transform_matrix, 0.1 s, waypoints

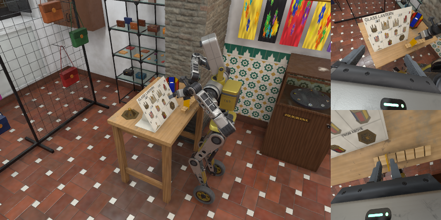R 297 -61 150, 30 -3 -95, -10 -100 0, 24. L 205 335 406, 66 -41 -63, -58 -81 -9, 110. Base. Camera -295 1506 1223, 36 -72 -59, -89 -45 -1
right matrix: 0.950 -0.098 0.297 0.297 -0.094 -0.995 -0.028 -0.061 0.299 -0.001 -0.954 0.150; gripper: 0.024
left matrix: 0.476 -0.582 0.660 0.205 -0.424 -0.809 -0.407 0.335 0.771 -0.086 -0.632 0.406; gripper: 0.110
base: 0.000 0.000 0.000

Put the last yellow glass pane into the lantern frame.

right matrix: 0.951 -0.110 0.288 0.296 -0.106 -0.994 -0.029 -0.062 0.289 -0.003 -0.957 0.129
